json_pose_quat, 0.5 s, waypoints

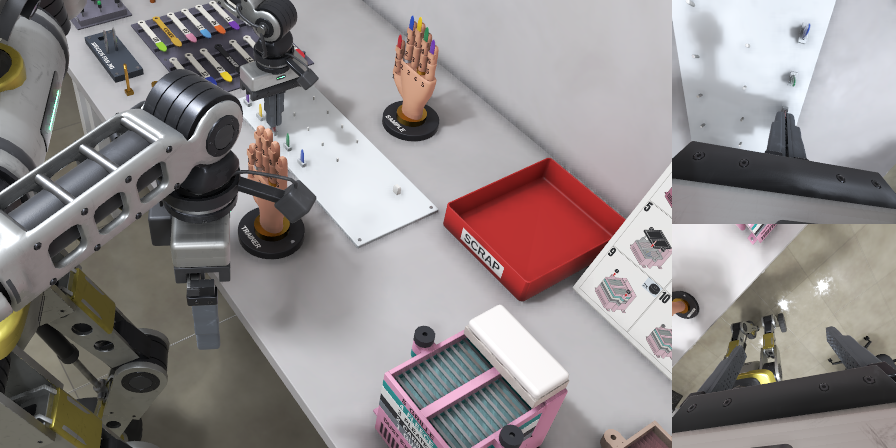R 296 -274 1157, 0 0 -100, 0 -100 0, 110. L 391 376 843, 0 0 -100, -89 -45 0, 1. Base. Camera 334 -767 1758, 11 68 -72, 99 -10 6
{"right": {"position": [0.296, -0.274, 1.157], "rotation": [0.000, -1.000, 0.001, 0.000], "gripper": 0.110}, "left": {"position": [0.391, 0.376, 0.843], "rotation": [0.000, 0.853, -0.522, 0.000], "gripper": 0.001}, "base": [0.000, 0.000, 0.000]}

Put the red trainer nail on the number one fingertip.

{"left": {"position": [0.386, 0.355, 0.880], "rotation": [0.000, 0.853, -0.522, 0.001], "gripper": 0.000}}
